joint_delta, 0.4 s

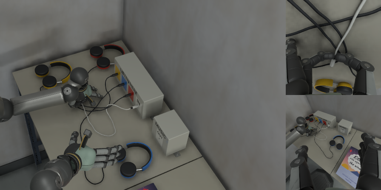R joints 86 45 -55 136 -66 -10 -146, 467 17 1259, 44 72 -54, 84 -54 -2, 126, tips 0 -75 145, 23 74 147, 0 74 147, -23 74 147. L joints -1 25 11 103 46 -110 -23, 417 524 851, 1 20 -98, -85 -52 -11, 0, tips 0 12 126, 23 -91 139, 0 -5 129, -23 -90 139. Torso joints 792. Base. Camera 458 -733 2374, 12 64 -76, 99 -11 6

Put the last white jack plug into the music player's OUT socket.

R501500500501499500501500 L498505502517496493498500t500487494i500504503m500520484r500510506 B500500500
